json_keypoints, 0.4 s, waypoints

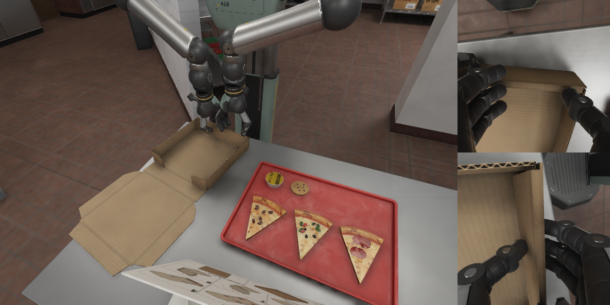R 410 5 917, -16 3 -99, -97 18 16, 11, tips 0 -15 144, 23 14 146, 0 14 145, -23 14 146. L 428 105 952, 0 -1 -100, 19 98 -1, 62, tips 0 41 145, 23 -38 146, 0 -38 146, -23 -39 146. Base. Camera 1130 417 1526, -67 -32 -67, -41 91 -3
{"right": {"points": [429.0, 0.7, 1035.6, 424.8, 1.9, 914.7, 394.8, 7.4, 919.7], "thumb": [0.0, -14.9, 143.7], "index": [23.0, 14.3, 145.6], "middle": [0.0, 13.7, 145.3], "ring": [-23.0, 13.6, 145.8]}, "left": {"points": [427.5, 106.0, 1072.0, 435.5, 145.3, 951.8, 420.2, 65.2, 952.2], "thumb": [0.0, 40.9, 144.8], "index": [23.0, -38.4, 146.5], "middle": [0.0, -38.4, 146.2], "ring": [-23.0, -38.6, 146.3]}, "base": [0.0, 0.0, 0.000]}

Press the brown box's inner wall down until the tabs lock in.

{"right": {"points": [428.3, 0.8, 1034.6, 420.5, 2.8, 914.4, 400.6, 6.5, 917.6], "thumb": [0.0, 10.0, 130.7], "index": [23.0, 0.3, 139.7], "middle": [0.0, -2.3, 138.2], "ring": [-23.0, -0.9, 139.8]}, "left": {"points": [428.9, 107.2, 1075.9, 436.5, 147.5, 955.6, 420.8, 65.1, 956.2], "thumb": [0.0, 40.0, 145.8], "index": [23.0, -38.8, 146.5], "middle": [0.0, -40.9, 148.2], "ring": [-23.0, -39.5, 146.3]}, "base": [0.1, -0.1, 0.000]}
